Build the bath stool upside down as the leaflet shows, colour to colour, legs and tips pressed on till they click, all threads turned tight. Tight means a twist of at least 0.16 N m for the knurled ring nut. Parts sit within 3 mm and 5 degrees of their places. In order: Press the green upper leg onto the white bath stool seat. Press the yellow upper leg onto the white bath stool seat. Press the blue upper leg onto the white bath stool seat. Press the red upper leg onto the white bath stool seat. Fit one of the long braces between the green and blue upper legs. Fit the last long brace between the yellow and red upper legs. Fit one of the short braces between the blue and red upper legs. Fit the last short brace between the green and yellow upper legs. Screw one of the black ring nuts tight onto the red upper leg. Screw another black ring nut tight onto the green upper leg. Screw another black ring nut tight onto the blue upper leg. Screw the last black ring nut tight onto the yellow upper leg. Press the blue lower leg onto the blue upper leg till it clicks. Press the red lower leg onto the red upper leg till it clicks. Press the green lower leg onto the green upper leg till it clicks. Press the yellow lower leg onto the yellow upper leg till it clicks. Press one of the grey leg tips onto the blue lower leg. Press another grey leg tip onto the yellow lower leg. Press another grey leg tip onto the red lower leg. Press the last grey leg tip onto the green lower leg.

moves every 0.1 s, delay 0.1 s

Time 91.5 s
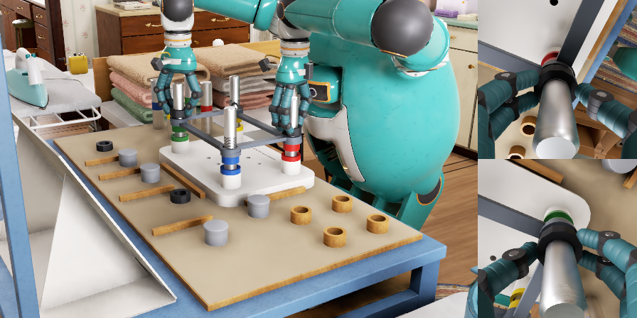C520 R465594584499600502428498569032t500475645i512525646m488525646e457528657 L530593553499600500577500564033t500525645i512475646m488475646e565535486

R500501500500532500500 L500500500500554500500e497507500
R500501500500518500500 L500500500500555500500
R501501500500507500500 L500500500500555500500
L500500500500554500500e498507499
L500500500500553500500
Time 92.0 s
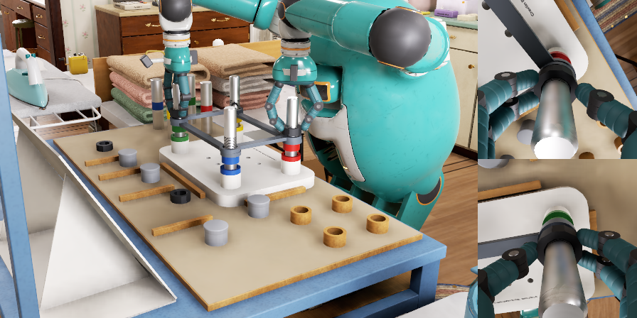C520 R465594584499600502461498592032t500475645i512525646m488525646e457528657 L530593552499600500597501478033t500525645i512475646m488475646e564539485

L500500500500545500500
L500500500500533500500
L500500500500518500500
L500500500500506500500
hold
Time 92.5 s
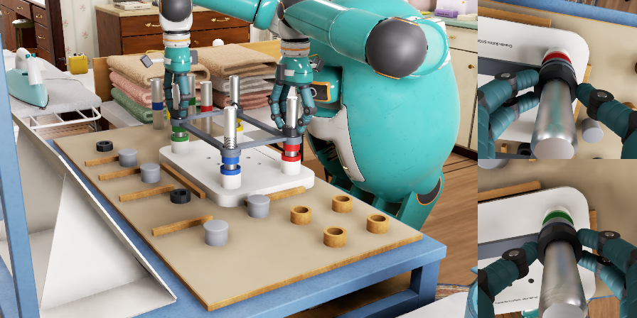C520 R465594584499600502461498592032t500475645i512525646m488525646e457528657 L530593552499600500560500420033t500525645i512475646m488475646e563542485

hold
R501501500500498500500t500507498i500493498m500493498 L500500500500499500500t500492498i500506499m500506499
R501501500500497500500t500499500i500499500m500499500 L500500500500498500500t500501500i500501500m500501500
Rt500499500i500501500m500501500 Lt500502500i500499500m500499500
Rt500498500i500503500m500503500 Lt500502500i500497500m500497500
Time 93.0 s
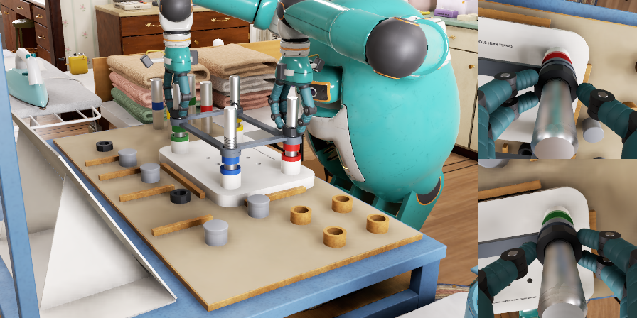C520 R465594584499600502460498592035t500474645i512526646m488526646e457528657 L530593552499600500560501420035t500527645i512475646m488475646e563542485

Rt500497500i500504500m500504500 L501500500t500503500i500496500m500496500
R500500500500497500500t500491500i500508500m500508500 L501500500500498500500t500507500i500492500m500492500
R500499500500487500500i500508500 L500500500500488500500t500507500i500493500m500493500e502495500
R500499500500475500500i500505500 L500500500500475500500
R501500501500460500500 L500500501500460500500
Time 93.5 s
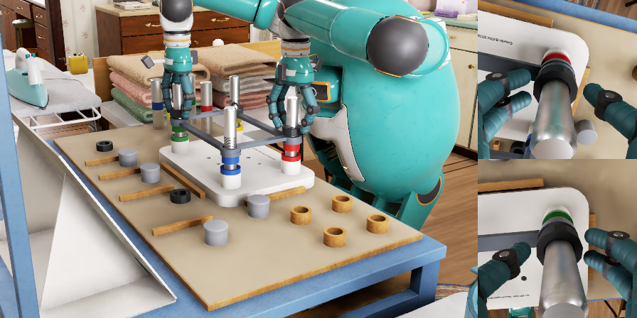C520 R465594584499600502447498585051t500466645i512534646m488533646e457528657 L530593552499600500570501429050t500534645i512467646m488467646e563541485

R501500501500449500500e499504503 L500500501500449499500e501491501
R500499501500444500500 L500500501500443499500
R500499501500443501500 L500500500500442500500t500501500i500499500
R500500502499443501500e498505505 L500500500500442500500e503491501
R500499502499443500500 L500500500500442500500
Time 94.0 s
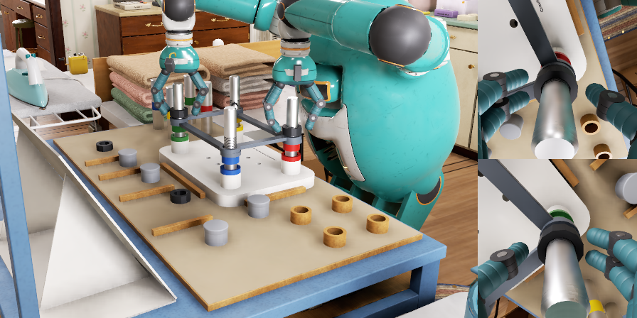C520 R466594585497600500400497504053t500464645i512535646m488534646e456531658 L530593553499600500598501519053t500535645i512466646m488466646e564537486

R500499502500442500500 L500500501500442500500
R499499501500442501500e499504503 L499499501500442499500e502489502
R499499500500443501500 L499500500500442499500
R499499501500443501500 L499500500500442500500
R498500501501442501500 L500501500500442500500e502492502
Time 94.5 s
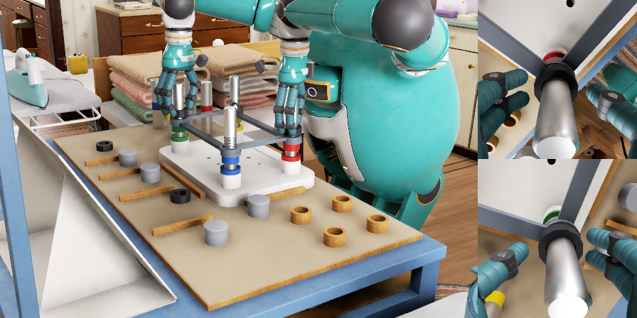C520 R465594585498600497449497414053t500464645i512535646m488534646e456533660 L530593553500600500529500596053t500536645i512465646m488466646e565532486

R498500500501442501500 L499500500500442500500
R499500500500443501500e499505501 L499499500500443500500
R499500499500442501500 L499500500500442499500
R499500499500443501500e499504500 L500500500500442499500e501491501
R499501499501443501500 L500500499500443500500
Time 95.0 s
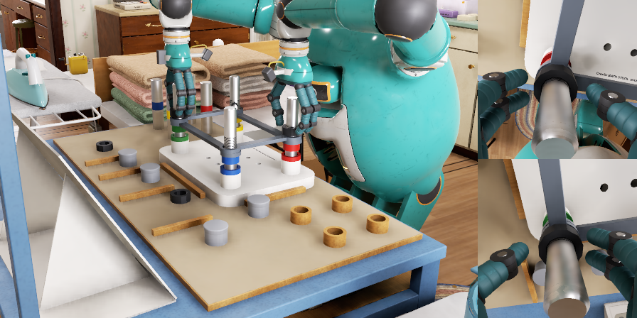C520 R465594585499600497552498415053t500464645i512535646m488534646e455537661 L530593553500600500429500570053t500536645i512465646m488466646e566528487

R499499499501442501500 L500500499500442500500e504490502
R500500499501442501500 L500500500500442499500
R500500499500442501500e499505499 L500500500500442499500
R500501499500442501500 L500500499500442500500
R500500499501442501500e500503496 L500500499500442500500e505491503
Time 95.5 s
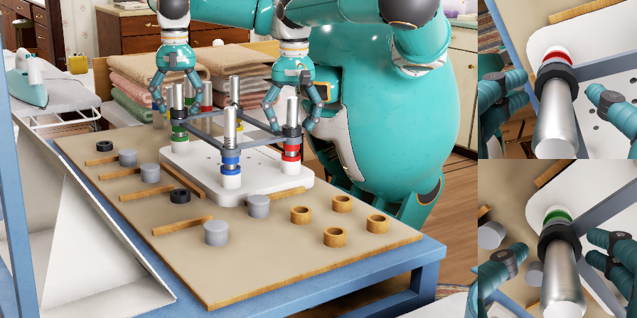C520 R464594585501600498600499506053t500464645i512535646m488534646e454540660 L530593553500600500405500469053t500536645i512465646m488466646e567523489

R501500499501445501500 L500500499500444500500
R501500499500454501500 L500500500500453500500
R501500499500465501500 L500500500500465499500
R500500500500480501500 L500500500500481499500
R500500500 L500500500500493500500
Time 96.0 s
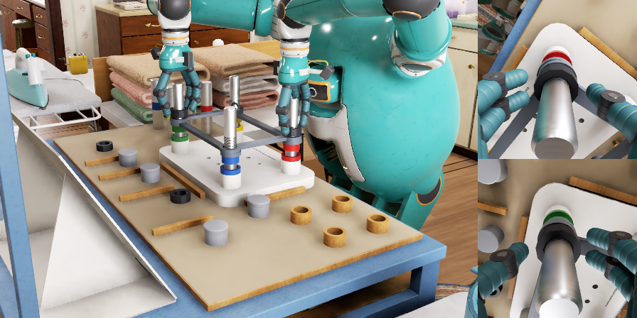C520 R465594584500600500562500578053t500464645i512535646m488534646e454542658 L530593552500600500460500408053t500536645i512465646m488466646e568520490

hold
hold
R500500500500502500500t500504500i500496500m500496500 L500500500500502500500t500497500i500504500m500504500
Rt500512500i500488500m500488500 L500500500500503500500t500489500i500512500m500512500
R500500500500501500500
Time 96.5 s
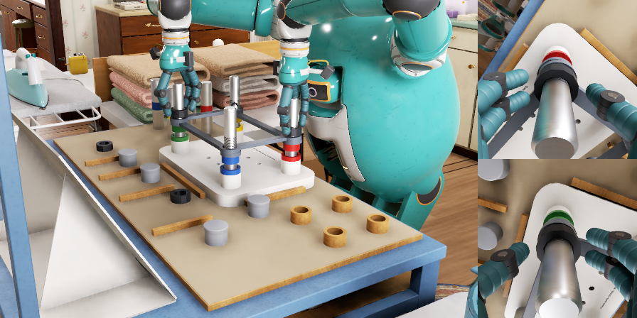C520 R465594584500600500561500579049t500466645i512533646m488533646e454543658 L530593552499600500461500408050t500534645i512467646m488467646e568520490

Rt500502500i500498500m500498500 Lt500499500i500501500m500501500
Rt500506498i500496499m500495499 Lt500495499i500504499m500504499
R500500500500502500500t500513496i500491498m500491498 L500500500500502500500t500489497i500508498m500508498
R500500500500513500500t500516495i500488497m500488497e501495500 L500500500500512500500t500483495i500513497m500513497
R500500500500525500500 L500500500500525500500
R500500501500540500500t500516495i500488497m500487497 L500500500500540500500t500485496i500512497m500512497e499503499
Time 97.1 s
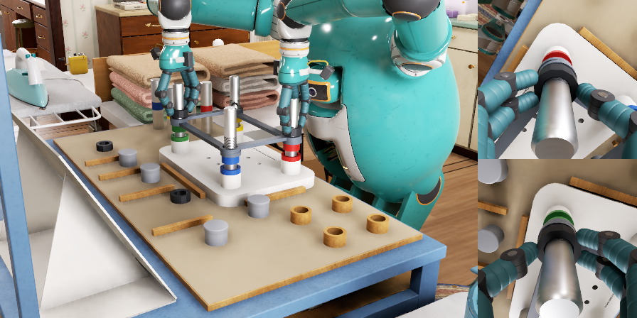C520 R465594584500600500568500574033t500474645i512525646m488525646e454542658 L530593552500600500453500412034t500526645i512475646m488475646e568520490

R500500501500551499500 L500500500500552500500
R500500501500556499500 L500500500500557501500
R500500501500558500500e501494501 L500500500500558501500t500485495e499508498
R500500500500557500500 L500500501500557500500
R500500500500557500500 L500500501500558500500
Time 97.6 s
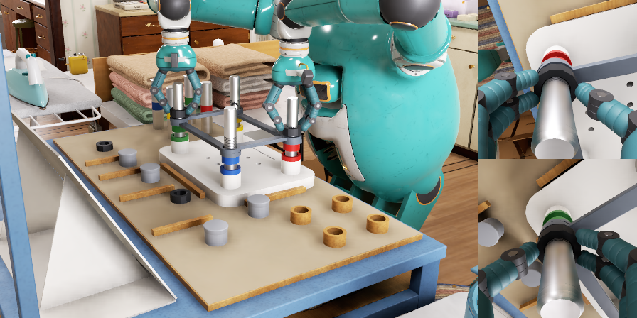C520 R465594585500600500600500490033t500475645i512524646m488525647e454540659 L530593553499600500401499485033t500525645i512475646m488476646e567524488

R500500501500558499500e501494502 L500500500500558501500e498507497
R500500501500557499500 L501500500500558501500
R500500500500557500500 L500500500500558500500e499506497
R500500500501558500500 L500500501500558500500
R500500500500558500500e502491500 L501500501500558501500
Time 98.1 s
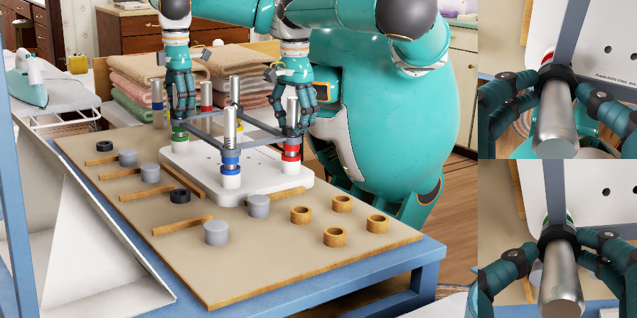C520 R465594585500600500528500404033t500475645i512525646m488525647e455537659 L530593553500600500450500587033t500525645i512475646m488476646e565529487

R500500500500557500500 L501500500500558501500
R500500500500557499500 L500500500500558500500e499508497
R500500500500558499500 L500500500500558500500
R500500500500557500500 L500500500500557500500e498507499
R500500500500557500500 L500500500500558500500
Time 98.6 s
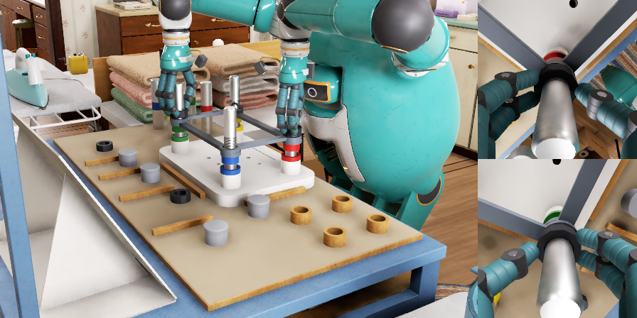C520 R465594585500600500436500423033t500475645i512525646m488525647e456534659 L530593553499600500544500590033t500525645i512475646m488476646e565533486

R500500500500557500500e502493499 L500500500501558500500
R500500500500558500500 L500500500501558500500
R500500500500557499500e502492499 L500500500500557501500e499507499
R500500500500557499500 L500500500500558501500
R500500500500558500500 L500500500500559500500
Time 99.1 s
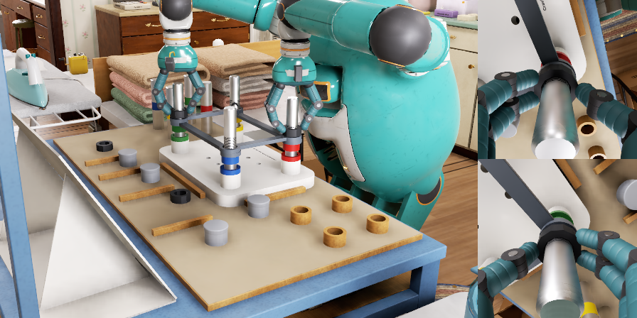C520 R465594584500600500402500519033t500475645i512524646m488525647e457530659 L530593552499600500600501503033t500525645i512475646m488476646e564537485

R500500500500556500500e502493499 L500500500500557500500e498508499
R500500500500547499500 L500500500500548500500
R500500500500536499500 L501500501500536500500
R500500500500520500500 L501500501500520500500
hold
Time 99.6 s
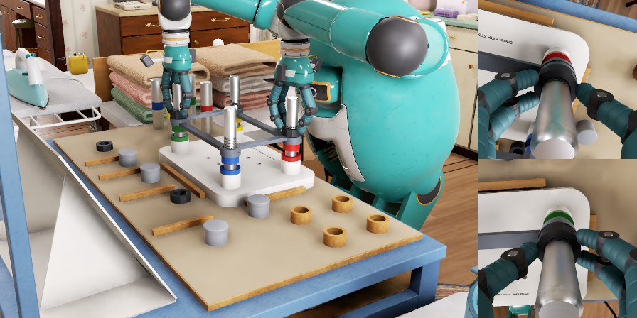C520 R465594584500600500455500589033t500475645i512524646m488525647e457527658 L530593552499600500562500422033t500525645i512475646m488476646e563542485

hold
R501500500500499500500t500511497i500491498m500490497 L501500500500498500500t500489497i500509498m500509498
R501500500500498500500t500504499i500497499m500497499 Lt500496499i500503499m500503499
Rt500499500i500501500m500501500 L501500501500498500500t500501500i500499500m500499500
Rt500498500i500502500m500502500 Lt500502500i500498500m500498500
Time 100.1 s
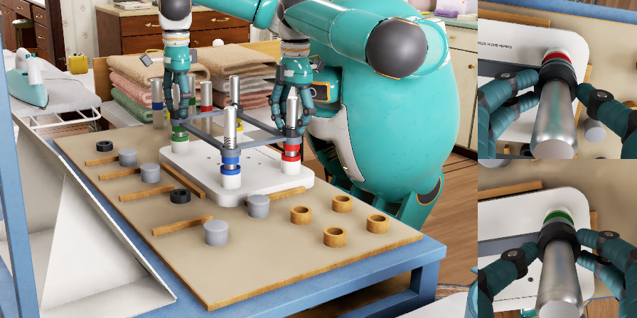C520 R465594584500600500459500591033t500474645i512525646m488525647e457527658 L530593552499600500559501419034t500526645i512475646m488475646e563542485

Rt500497500i500503500m500503500 L500500500t500503500i500497500m500497500
R500500501500498500500t500496500i500504500m500504500 L500500500500498500500t500504500i500496500m500496500
R500500501500488500500t500492500i500509500m500508500 L500500500500488500500t500508500i500492500m500491500
R500500500500475500500i500507500 L500500500500475500500m500493500e502494500
R500500500500460500500e499503500 L500500500500460500500
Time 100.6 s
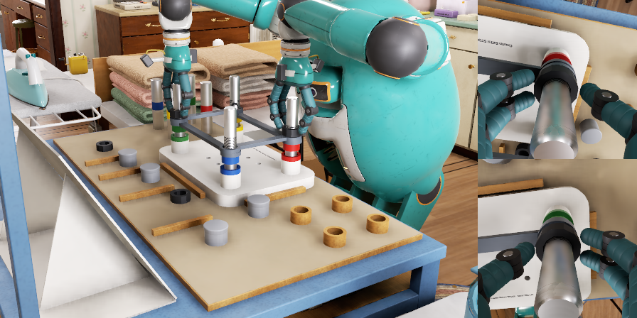C520 R465594584500600500452500588044t500469645i512530647m488530647e457528658 L530593552499600500565501424044t500531645i512470646m488470647e563542485

R500500500500448500500 L500500501500448499500
R500500500500444500500 L500500501500443499500
R500501501500442500500e498506501 L500500500500442499500e502491501
R500500501499442500500 L500499500500443500500
R500499501499442500500 L500500501500442500500e503489501
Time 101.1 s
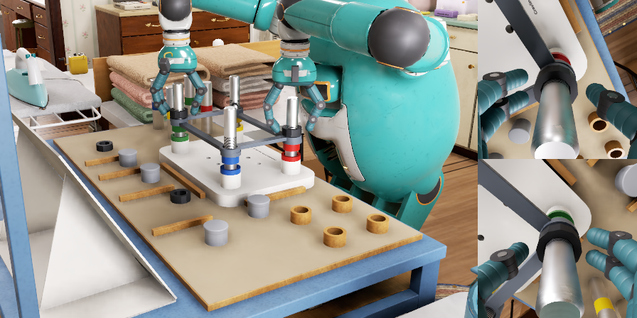C520 R465594585500600500401500513053t500465645i512535646m488535647e456531658 L530593553500600500600500507053t500536645i512465646m488465646e564537486

R500499500500442500500 L500500501500441500500
R500500500500443501500e499504500 L500500500500443500500
R499501500500442500500 L500500500500442499500
R499500501500442500500 L499499500500442499500e501491502
R499500500500442500500 L499500500500442500500
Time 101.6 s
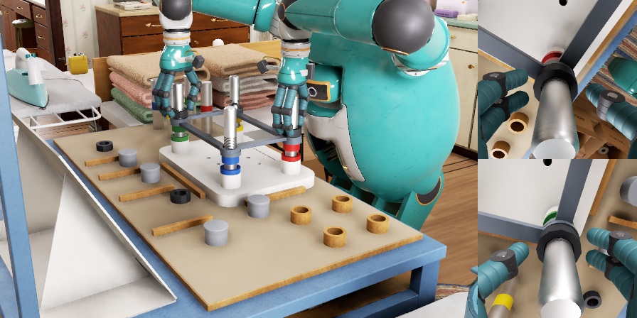C520 R465594585500600500442500419053t500465645i512535646m488535647e456534659 L530593553499600500540500592053t500536645i512465646m488465646e565533486

R499500500500442501500e499504500 L499500500500442500500
R500500500500443500500 L499500500500443500500
R500500500500443500500 L499500500500442499500e501490503
R499500500500442500500 L500500500500442499500
R499500500500441500500e499504500 L500499499500442500500
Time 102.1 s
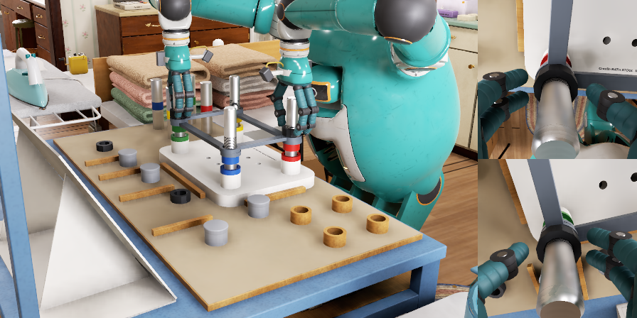C520 R465594585500600500544500410053t500465645i512535646m488535647e455537659 L530593553500600500437499578053t500536645i512465646m488465646e566528487

R500501499500442500500 L500500499500442500500e502492503
R500499499499442501500 L500500499500442499500
R500499499499442501500 L500500500500442499500
R500501500500443500500 L500501500500443499500e502492502
R500500499500443500500 L500500499500443500500
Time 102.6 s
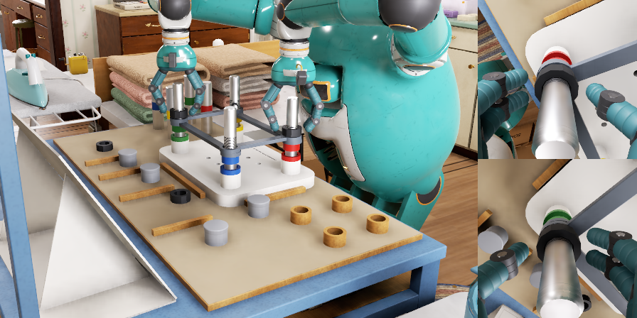C520 R465594585500600500600500499053t500465645i512535646m488535647e454540659 L530593553500600500402500480053t500536645i512465646m488465646e567524488

R500500500500443500500e500502497 L500500499500443500500
R500500500500452501500 L500500500500452500500
R500500500500465501500 L500500500500465500500
R500501500500480500500 L500500500500480499500
hold
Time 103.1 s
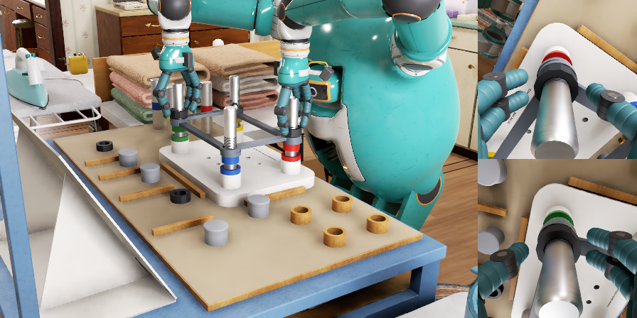C520 R465594584500600500562500579053t500465645i512535646m488535647e454542658 L530593552499600500456500410053t500536645i512465646m488465646e568521489

hold
hold
R500500500500501500500t500508500i500492500m500492500 L500500500500502501500t500492500i500508500m500508500
R500500500500502500500t500512500i500488500m500488500 Lt500488500i500512500m500512500
R500500500500502500500i500488500m500488500 L500500500500501500500i500511500m500512500
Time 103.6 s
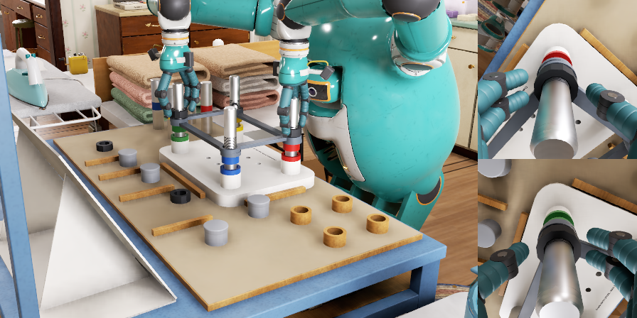C520 R465594584500600500558500582051t500466645i512534647m488534647e454542658 L530593552499600500461500408051t500534645i512467646m488466647e568520489

Rt500504499i500497499m500496499 Lt500496499i500503499m500503499
Rt500508498i500494499m500493498 Lt500492497i500506498m500506498
R500500500500502500500t500515495i500490497m500489496 L500500500500502500500t500485495i500511497m500510497e500497502
R500500500500512500500t500515495i500489497m500488497 L500500500500513500500t500485495i500512497m500511497e501498500
R500499500500525500500t500516495i500488497m500487497 L500500500500526500500t500485496i500512497m500512497
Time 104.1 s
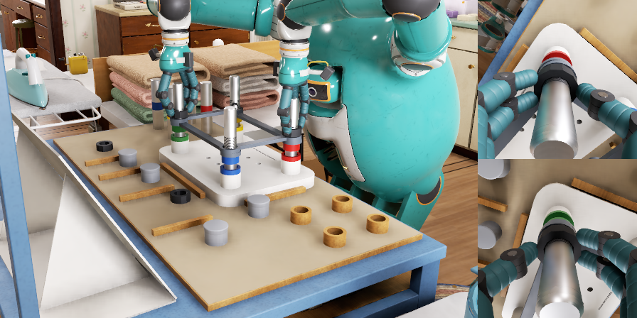C520 R465594584500600500560500580033t500475645i512525646m488525646e454542658 L530593552499600500459500409034t500525644i512475646m488475646e568520490

R500499500500540500500 L500500500500540500500i500512497
R500500500500552500500e501493501 L500500500500551500500
R500500500500557500500m500487496 L500500500500556501500
R500500500500557499500 L500500501500557501500e499506497
R500500500500558499500 L500500501500558500500
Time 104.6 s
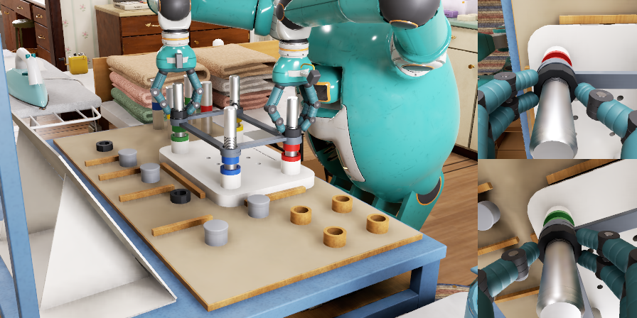C520 R465594585500600500600500504033t500475645i512525646m488525646e454540659 L530593553499600500403499474033t500525645i512475646m488475646e567524488

R500499500500558500500e501494502 L500500500500559500500
R501500500500558500500 L501500500500558501500
R501500500500558500500 L501500500500558501500e499506498
R500499500500558499500 L501500500500558500500
R500500500500558499500e502491500 L500500500500557500500
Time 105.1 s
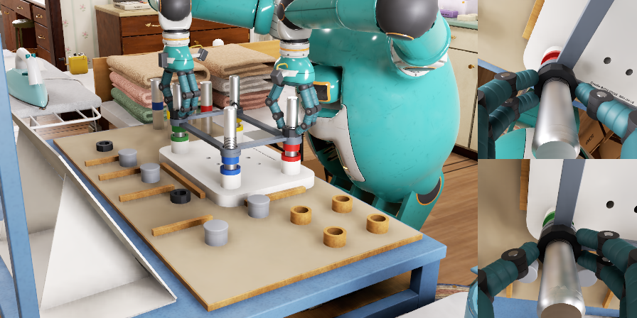C520 R465594585499600500559500420033t500475645i512524646m488525646e455538659 L530593553499600500425499566033t500525645i512475646m488476646e566528487

R500500500500558500500 L500500500500557501500
R501500500500558500500 L501500500500558501500e498506500
R500500500500558499500 L501500500500558500500
R500500500500558499500 L500500500500558500500
R500500500501558500500e502492499 L500500500500558500500e498508498
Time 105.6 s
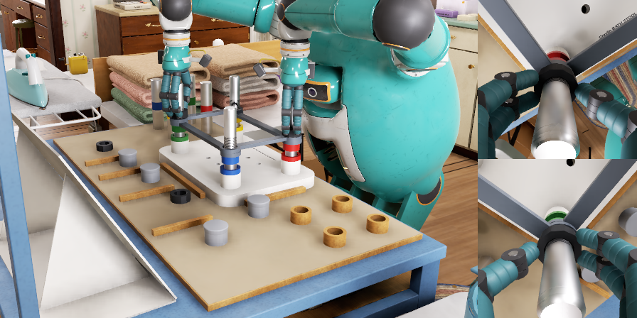C520 R465594585500600500456500410032t500475645i512524646m488525646e455535659 L530593553499600500523500597033t500525645i512475646m488476646e565532486

R500500500501558500500 L501500500500558501500
R500500500500558500500 L500500500500557501500
R500500500500557500500e502493500 L500500500500557500500e498508499
R500500500500558500500 L500500500500559500500
R500500500500558500500 L500500500500557500500e499506499
